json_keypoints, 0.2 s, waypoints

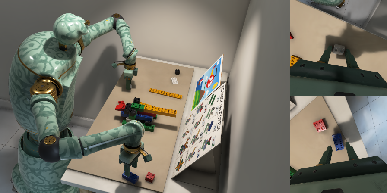R 520 -423 68, 1 0 -100, -45 -89 0, 43. L 438 223 29, 0 1 -100, 4 100 1, 43. Base. Camera 569 -1273 1084, -2 80 -60, 99 7 7
{"right": {"points": [519.5, -422.7, 187.8, 534.8, -394.9, 67.8, 506.1, -451.3, 67.8]}, "left": {"points": [438.2, 221.8, 148.8, 439.7, 254.1, 29.0, 436.9, 190.9, 28.6]}, "base": [0.0, 0.0, 0.000]}

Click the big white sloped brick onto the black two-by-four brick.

{"right": {"points": [519.6, -422.8, 187.7, 534.8, -395.0, 67.7, 506.1, -451.3, 67.7]}, "left": {"points": [438.0, 222.1, 149.2, 438.8, 237.1, 29.3, 437.5, 208.4, 29.2]}}
